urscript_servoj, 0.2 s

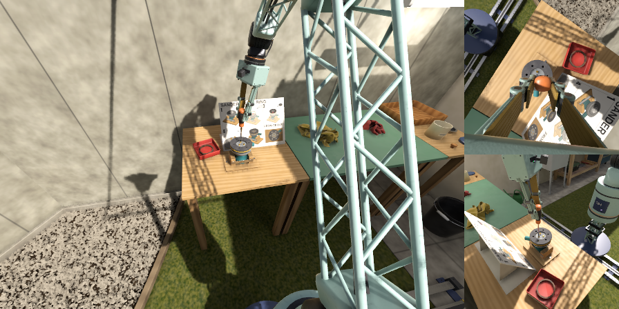R joints 5 38 85 12 63 -127, 853 -11 309, -7 18 -98, 90 43 2, 32. Torso joints 162. Base. Camera 62 194 778, 73 -14 -67, -19 -98 0
servoj([0.0868, 0.6549, 1.4895, 0.2013, 1.0944, -2.2080])
rq_move(209)
set_torso([0.162])
set_base([0.000, 0.000, 0.0000])

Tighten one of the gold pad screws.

servoj([0.0860, 0.6562, 1.4976, 0.2013, 1.0805, -2.2085])
rq_move(253)
set_base([0.000, 0.000, 0.0003])
